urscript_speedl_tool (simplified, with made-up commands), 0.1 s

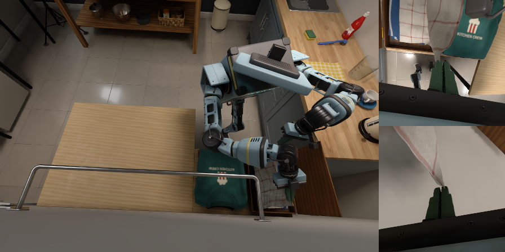R 451 778 31, 25 66 -71, 97 -21 15, 2. L 465 771 275, -23 96 -16, -97 -21 10, 2. Base. Camera 1131, 3 91 42, 100 -4 0

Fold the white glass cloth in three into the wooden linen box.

right: speedl(in_tool([0.051, -0.018, 0.054, -0.03, 0.07, 0.04]), a=5)
right: rq_move(255)
left: speedl(in_tool([-0.021, -0.011, 0.073, 0.06, 0.06, 0.03]), a=5)
left: rq_move(255)
set_base([0.000, 0.000, 0.00])
